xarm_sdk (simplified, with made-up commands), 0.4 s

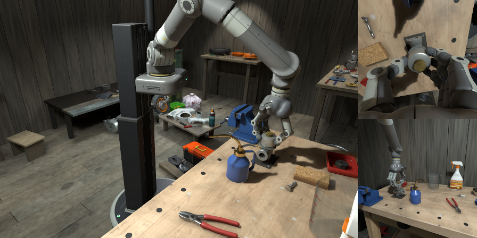R 602 -237 109, -3 2 -100, -78 62 4, 52, tips 0 -34 175, 30 27 176, 0 41 178, -30 27 176. Camera 501 -1148 558, -26 87 -41, 96 29 1
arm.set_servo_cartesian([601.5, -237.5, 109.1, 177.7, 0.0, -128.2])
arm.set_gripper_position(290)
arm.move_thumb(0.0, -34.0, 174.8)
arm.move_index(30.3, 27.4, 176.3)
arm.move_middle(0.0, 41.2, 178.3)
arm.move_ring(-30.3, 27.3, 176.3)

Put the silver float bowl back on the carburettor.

arm.set_servo_cartesian([601.6, -238.4, 107.2, 177.8, 0.0, -128.2])
arm.set_gripper_position(204)
arm.move_thumb(0.0, -15.8, 169.7)
arm.move_index(30.3, 22.4, 174.8)
arm.move_middle(0.0, 18.2, 173.3)
arm.move_ring(-30.3, 24.1, 175.3)
